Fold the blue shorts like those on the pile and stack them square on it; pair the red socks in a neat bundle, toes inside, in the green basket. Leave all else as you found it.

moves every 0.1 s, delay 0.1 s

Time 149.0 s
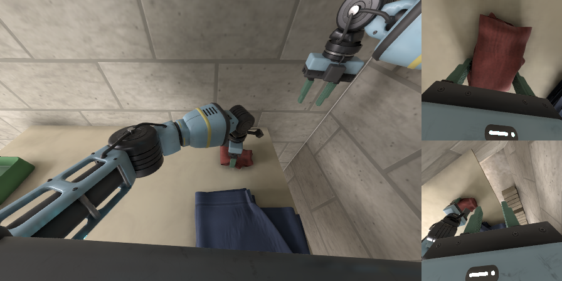C548 R578564349500600500596500473042e611519281 L523629341500600500485500401085e458563301 E503549

L500500500500500500490
L500500500500500500490
L500500500500500500504
hold
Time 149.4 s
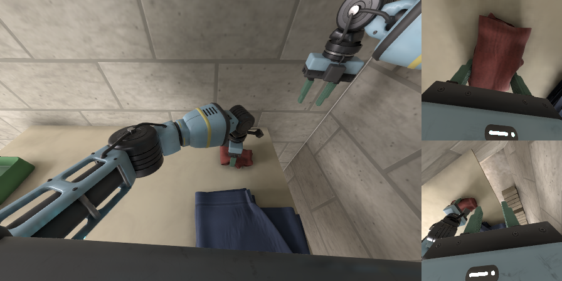C548 R578564349500600500596500473042e611519281 L523629341500600500485500401079e458563301 E503549

L500500500500500500490
L500500500500500500490
hold
L500501500500500500504
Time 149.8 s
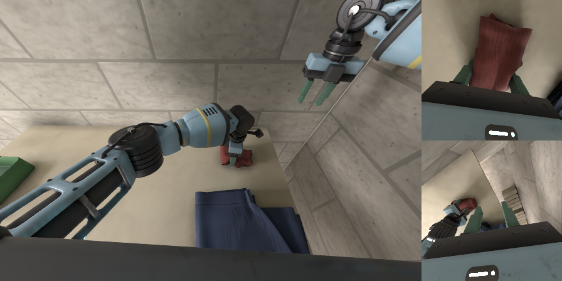C548 R578564349500600500596500473042e611519281 L523629341500600500485500401069e458563301 E503549

hold
L500500500
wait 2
L500500500500500500497
hold
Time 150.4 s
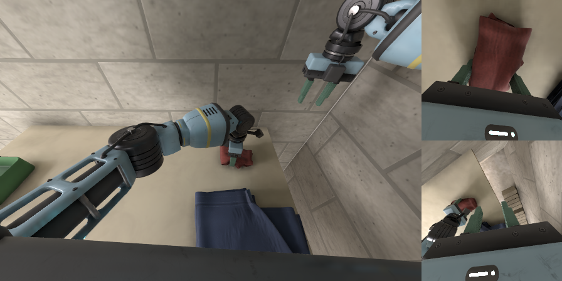C548 R578564349500600500596500473042e611519281 L523629341500600500485500401072e458563301 E503549

hold
L500500500500500500497
hold
L500500500500500500497
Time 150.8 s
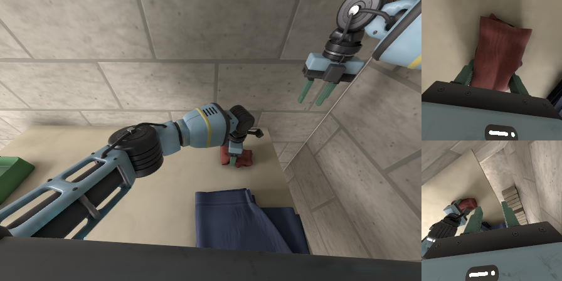C548 R578564349500600500596500473042e611519281 L523629341500600500485500401067e458563301 E503549

hold
hold
L500501500500500500497
hold
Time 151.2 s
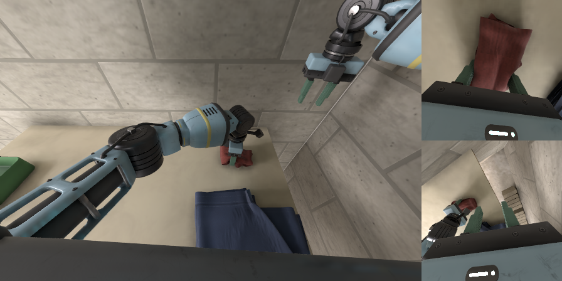C548 R578564349500600500596500473042e611519281 L523629341500600500485500401061e458563301 E503549

L500500500500500500497
hold
L500500500500500500497
hold
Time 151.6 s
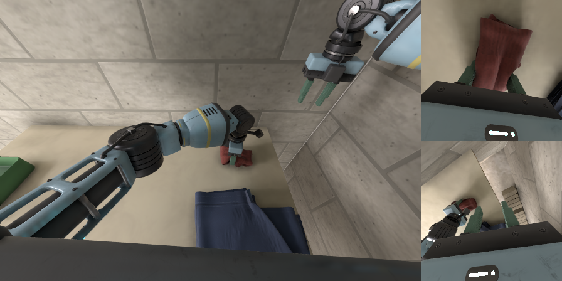C548 R578564349500600500596500473042e611519281 L523629341500600500485500401056e458563301 E503549

L500501500500500500497
hold
L500500500500500500497
hold
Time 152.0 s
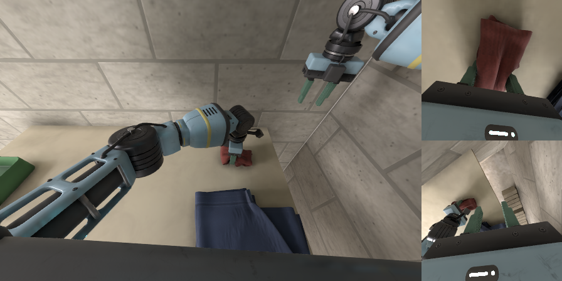C548 R578564349500600500596500473042e611519281 L523629341500600500485500401050e458563301 E503549

L500501501500500500497
hold
L500500500500500500497
hold
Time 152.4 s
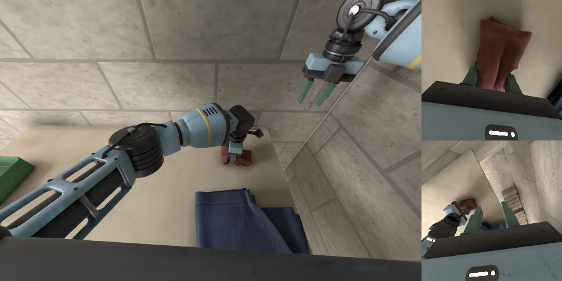C548 R578564349500600500596500473042e611519281 L523629341500600500485500401045e458563301 E503549

hold
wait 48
L500501500500500500497
hold
L500500500500500500497
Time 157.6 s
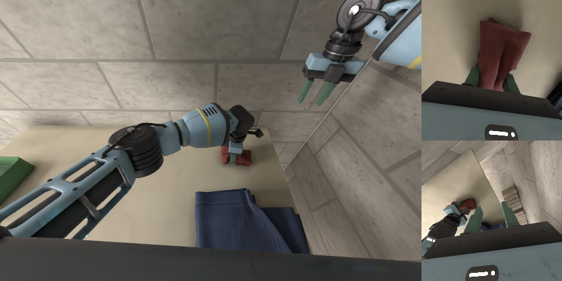C548 R578564349500600500596500473042e611519281 L523629341500600500485500401042e458563301 E503549

hold
L500501500500500500497
hold
L500501500500500500497
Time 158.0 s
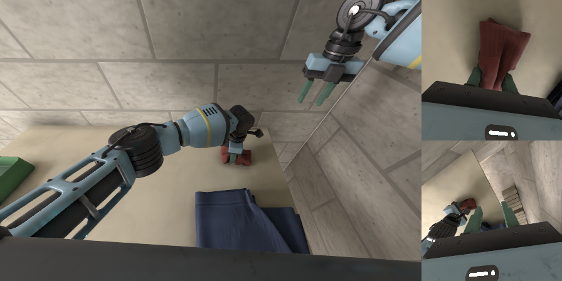C548 R578564349500600500596500473042e611519281 L523629341500600500485500401037e458563301 E503549

hold
hold
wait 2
L500496500e499495502
L500492500e498492503
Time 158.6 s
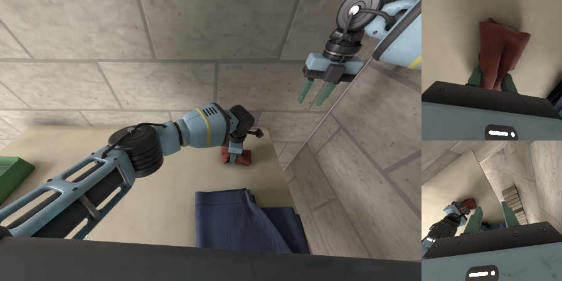C548 R578564349500600500596500473042e611519281 L523628341500600500485500401035e458562302 E503549

L500487500
L500485500
L500484500
L500485500
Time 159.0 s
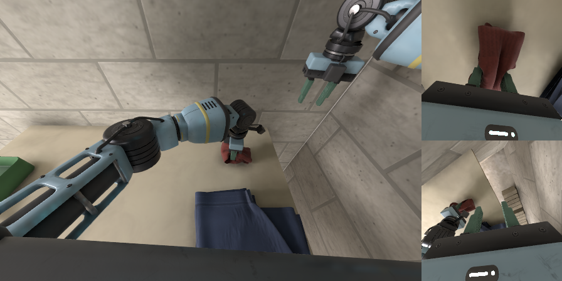C548 R578564349500600500596500473042e611519281 L523623341500600500485500401034e457560303 E503549

L500486500
L500489500
L500494500
hold
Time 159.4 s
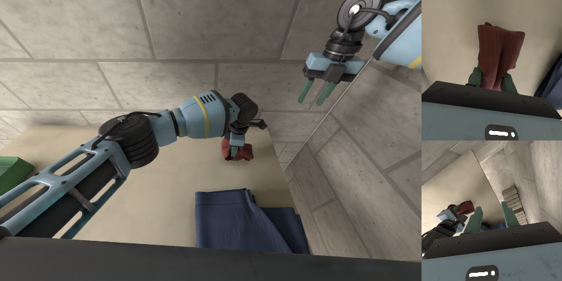C548 R578564349500600500596500473042e611519281 L523618341500600500485500401034e456557303 E503549

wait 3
L500500500
hold
B500502500
B500503500
B500504500
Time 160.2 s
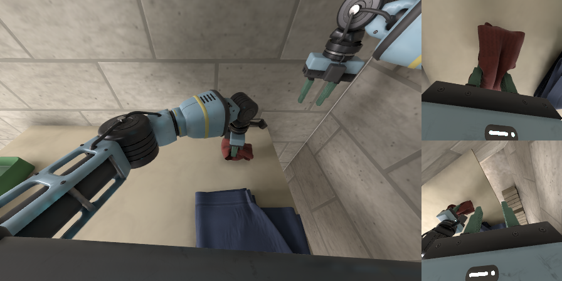C548 R578564349500600500596500473042e611519281 L523618341500600500485500401034e456557303 E503549

B499506500
B499507500
B499508500
B499509500
